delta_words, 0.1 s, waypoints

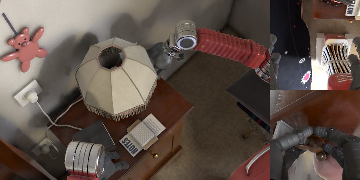R -51 1237 609, -62 77 -17, 26 0 -97, 0, tips 18 -10 143, 18 6 141, -18 21 146, -18 -22 146. L -158 1032 191, 0 100 0, 73 0 69, 126, tips 18 74 147, 18 -74 147, -18 -74 147, -18 74 147. Camera 1941, -6 91 40, 100 6 0

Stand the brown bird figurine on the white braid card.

R right 5 up 9 away 2 tipaway 0 open 1t500500500i500500500m500484494r500515495 L right 0 tipaway 0
